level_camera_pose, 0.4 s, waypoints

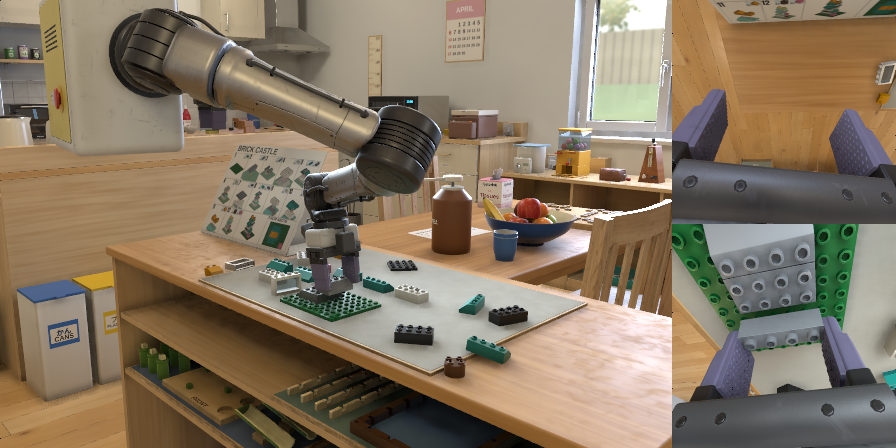R -1 352 1190, 10 99 -12, 76 0 66, 62. L -346 80 1808, 0 100 0, 50 0 -87, 94. Base. Camera 413, 0 20 98, 100 1 0
R500588548510599488576500566062 L413520702500600500550500413094 B500500500

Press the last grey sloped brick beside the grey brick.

R500593547510599488576500566050
